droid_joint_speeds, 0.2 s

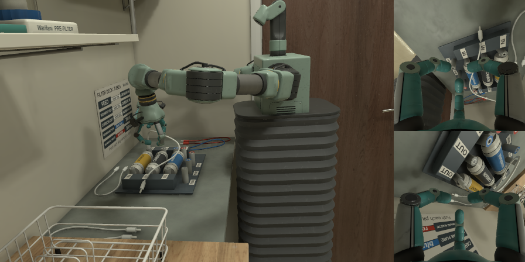R joints 75 31 -60 60 136 -112 -30, 609 -168 163, -9 54 -84, -4 84 55, 33, tips 0 -24 133, 21 12 133, -21 12 132. L joints 101 49 -96 99 -109 107 20, 490 251 208, -7 -13 -99, 99 7 -8, 32, tips 0 24 133, 21 -12 133, -21 -12 133. Torso joints 444. Base. Camera 269 1345 552, 7 -96 -27, -100 -5 -6

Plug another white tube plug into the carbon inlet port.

[0.00, 0.00, 0.00, 0.00, 0.00, 0.00, 0.00, 0.77, 0.000, 0.000, 0.000, 0.000, 0.000, 0.000, 0.000, 0.000, 0.000, -0.23, -0.32, 0.01, -0.33, 0.08, -0.24, -0.58, 0.77, 0.000, 0.000, 0.000, 0.000, 0.000, 0.000, 0.000, 0.000, 0.000, 0.000, 0.000, 0.000, 0.00]
